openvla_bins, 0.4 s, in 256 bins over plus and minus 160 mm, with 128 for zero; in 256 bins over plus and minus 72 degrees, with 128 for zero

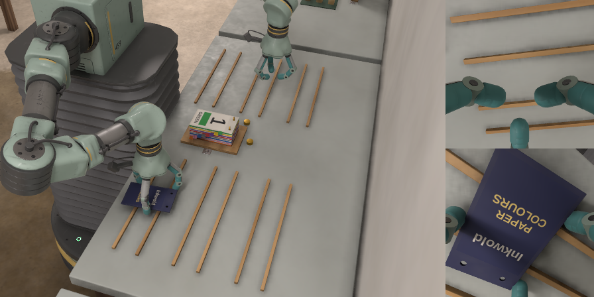R -175 109 1247, -2 72 69, 20 -67 71, 98, tips 0 -62 147, 47 27 147, -47 27 147. L 153 -221 1495, -2 73 69, -11 -69 72, 30, tips 0 23 132, 20 -11 132, -20 -12 132. Base. Camera 968, 2 -72 -69

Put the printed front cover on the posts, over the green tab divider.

164 96 150 128 129 129 172 128 128 128 128 128 128 127 129 128 128 128 128 128 128 128 53 128 128 128 128 128 128 128 128 128 128 128 128
